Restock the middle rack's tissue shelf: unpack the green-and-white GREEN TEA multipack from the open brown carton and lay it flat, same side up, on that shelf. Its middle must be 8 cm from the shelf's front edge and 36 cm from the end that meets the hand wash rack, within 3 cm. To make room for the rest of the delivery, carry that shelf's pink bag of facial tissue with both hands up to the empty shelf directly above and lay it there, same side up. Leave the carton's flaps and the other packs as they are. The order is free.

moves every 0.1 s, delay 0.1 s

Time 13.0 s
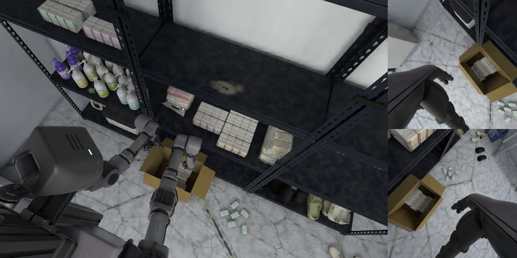C565 R495817351433573510563564455096t515488623i526605624m505606625r489540566l473537559e478746285 L456817369556570456573433486096t515512623i526395624m505394625r489460566l473462559e415746312

hold
hold
hold
R500503500 L500502500
R500507500e500506500 L500507500e500506501
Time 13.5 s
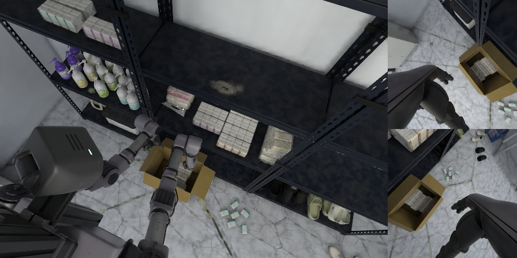C565 R495817351433573510563564455096t515488623i526605624m505606625r489540566l473537559e478746285 L455817369556570456573433486096t515512623i526395624m505394625r489460566l473462559e415746313

R500511500e500513500 L500512500e500512500
R500515500e499518500 L500516500e500518500
R500519500e500520500 L500519500e500519500
R500524500e500521500 L500523500e500520501
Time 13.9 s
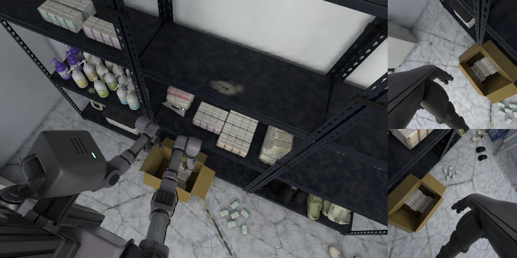C565 R495823351433573510563564455096t515488623i526605624m505606625r489540566l473537559e478750285 L455823369556570456573433486096t515512623i526395624m505394625r489460566l473462559e415750313

R500528500e501520501 L500527500e500520502
R500525500e501520501 L500524500e500520502
R500521500e500521500 L500521500e500521501
R500519500e499521500 L500520500e500521500
